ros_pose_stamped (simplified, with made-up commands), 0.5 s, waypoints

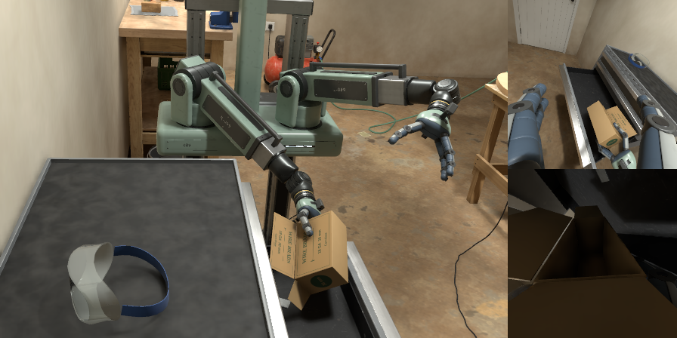R 582 121 795, 99 2 -13, -11 66 -74, 69, tips 0 -45 145, 12 41 147, -12 41 147. L 611 328 1054, 76 -53 -38, -39 -83 40, 126, tips 0 75 145, 12 -74 147, -12 -74 147. Camera 1678 -240 1575, -88 14 -46, 13 99 7
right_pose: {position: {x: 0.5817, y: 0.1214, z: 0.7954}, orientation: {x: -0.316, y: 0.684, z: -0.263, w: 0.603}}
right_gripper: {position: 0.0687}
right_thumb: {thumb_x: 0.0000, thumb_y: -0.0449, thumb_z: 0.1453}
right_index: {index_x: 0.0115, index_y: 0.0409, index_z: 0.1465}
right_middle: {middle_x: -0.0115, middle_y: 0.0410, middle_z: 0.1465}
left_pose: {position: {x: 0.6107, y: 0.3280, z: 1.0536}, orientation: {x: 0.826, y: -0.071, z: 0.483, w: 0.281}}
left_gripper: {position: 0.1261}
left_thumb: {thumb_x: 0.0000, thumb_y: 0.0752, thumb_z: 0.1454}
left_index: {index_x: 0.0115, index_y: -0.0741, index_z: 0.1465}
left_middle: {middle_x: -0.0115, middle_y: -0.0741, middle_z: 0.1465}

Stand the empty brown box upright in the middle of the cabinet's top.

right_pose: {position: {x: 0.6016, y: 0.1482, z: 0.8431}, orientation: {x: -0.239, y: 0.695, z: -0.219, w: 0.642}}
right_gripper: {position: 0.0538}
right_thumb: {thumb_x: 0.0000, thumb_y: -0.0299, thumb_z: 0.1436}
right_index: {index_x: 0.0115, index_y: 0.0284, index_z: 0.1453}
right_middle: {middle_x: -0.0115, middle_y: 0.0285, middle_z: 0.1453}
left_pose: {position: {x: 0.6106, y: 0.3275, z: 1.0538}, orientation: {x: 0.826, y: -0.071, z: 0.483, w: 0.281}}
